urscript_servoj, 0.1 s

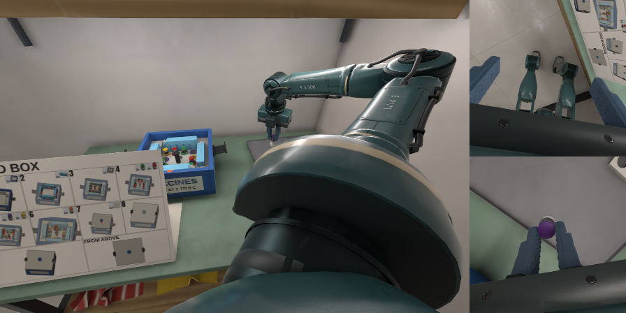R joints 49 115 -64 98 -89 74 78, 246 -656 954, -1 -22 -98, -100 -1 1, 19. L joints 114 22 -78 76 108 -115 60, 469 103 1190, 0 0 -100, 0 -100 0, 110. Torso joints 368. Base. Head -59 38. Camera 74 -74 1309, 41 -68 -61, -86 -51 0
servoj([0.8599, 2.0030, -1.1178, 1.7122, -1.5453, 1.2901, 1.3584]) # right
rq_move(211) # right
servoj([1.9828, 0.3819, -1.3539, 1.3182, 1.8780, -2.0099, 1.0479]) # left
rq_move(0) # left
set_torso([0.368])
set_base([0.000, 0.000, 0.0000])
set_head([-1.0308, 0.6596])

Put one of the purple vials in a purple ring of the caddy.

servoj([0.8368, 1.8559, -0.9542, 1.6852, -1.6128, 1.4408, 1.4840]) # right
rq_move(229) # right
servoj([1.9820, 0.3824, -1.3541, 1.3188, 1.8780, -2.0091, 1.0480]) # left
set_base([0.000, 0.000, -0.0001])
